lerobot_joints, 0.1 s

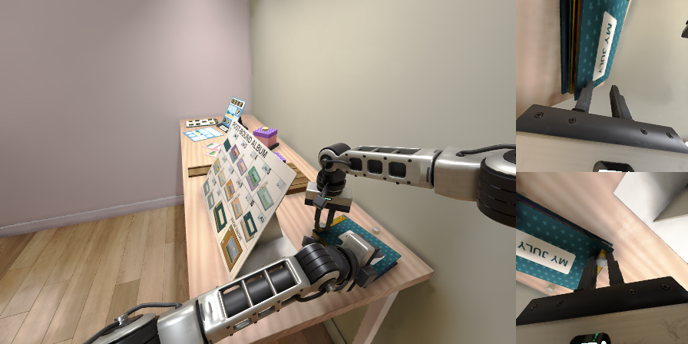R joints 91 31 -109 63 -81 75 -126, 565 -232 848, 0 0 -100, 40 92 0, 19. L joints 47 -12 -73 70 -148 34 100, 432 -300 857, 35 -82 -46, 17 -42 89, 30. Torso joints 377. Base. Camera 130 -8 1276, 87 -8 -49, -9 -100 0
{"right_j1.pos": 91.3, "right_j2.pos": 30.5, "right_j3.pos": -108.8, "right_j4.pos": 62.7, "right_j5.pos": -80.5, "right_j6.pos": 74.5, "right_j7.pos": -125.5, "right_grip.pos": 17, "left_j1.pos": 46.6, "left_j2.pos": -12.0, "left_j3.pos": -72.8, "left_j4.pos": 70.4, "left_j5.pos": -148.4, "left_j6.pos": 33.8, "left_j7.pos": 100.1, "left_grip.pos": 27, "t1.pos": 377.1, "forward.pos": 0.0, "left.pos": 0.0, "turn_left.pos": 0.0}

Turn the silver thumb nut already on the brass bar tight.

{"right_j1.pos": 91.7, "right_j2.pos": 30.5, "right_j3.pos": -109.4, "right_j4.pos": 62.8, "right_j5.pos": -80.0, "right_j6.pos": 74.3, "right_j7.pos": -97.8, "right_grip.pos": 14, "left_j1.pos": 46.6, "left_j2.pos": -12.1, "left_j3.pos": -72.9, "left_j4.pos": 70.0, "left_j5.pos": -148.1, "left_j6.pos": 34.1, "left_j7.pos": 100.0, "left_grip.pos": 28, "t1.pos": 376.8, "forward.pos": -0.1, "left.pos": 0.0, "turn_left.pos": 0.0}
